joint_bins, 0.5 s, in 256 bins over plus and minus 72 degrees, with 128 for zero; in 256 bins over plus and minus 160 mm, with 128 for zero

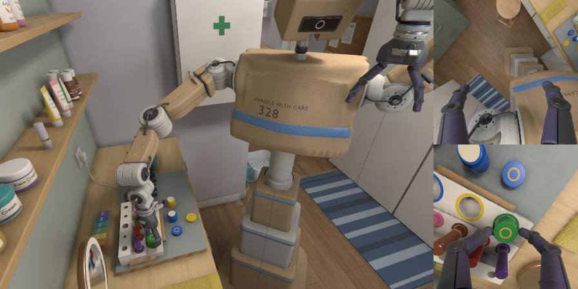R joints 62 34 -87 50 -66 -9 38, 426 -383 855, -1 0 -100, 42 91 -1, 45, tips 0 -31 146, 0 30 147. L joints -2 146 71 125 -74 77 -90, 169 227 1387, 0 0 -100, 0 -100 0, 126, tips 0 75 146, 0 -74 147. Torso joints 652. Base. Camera 844 52 1620, -78 -32 -54, -38 93 -1

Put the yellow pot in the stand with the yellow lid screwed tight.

129 134 129 143 124 125 128 108 128 127 128 128 129 128 128 128 128 128 128 128 128 255 128 128 128 128 128 128 128 128 128 128
